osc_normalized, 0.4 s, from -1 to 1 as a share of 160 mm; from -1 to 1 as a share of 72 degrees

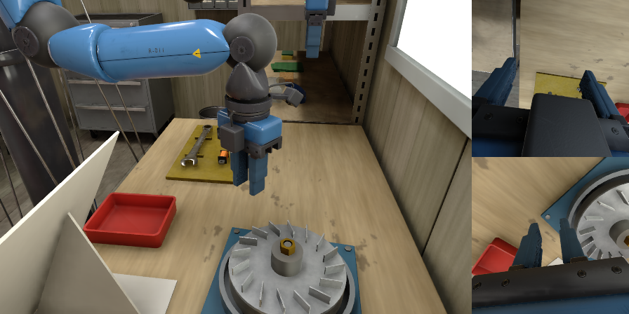R 506 -259 119, 0 0 -100, 80 -60 0, 28. L 616 165 254, 0 0 -100, 0 -100 0, 94. Base. Camera 562 -695 424, -15 85 -50, 99 16 -2

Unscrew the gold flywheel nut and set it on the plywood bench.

[0.297, -0.507, 0.079, 0.003, -0.004, -0.135, 0.40, 0.000, 0.000, 0.000, 0.000, 0.000, 0.000, -1.00, 0.000, 0.000, 0.000]
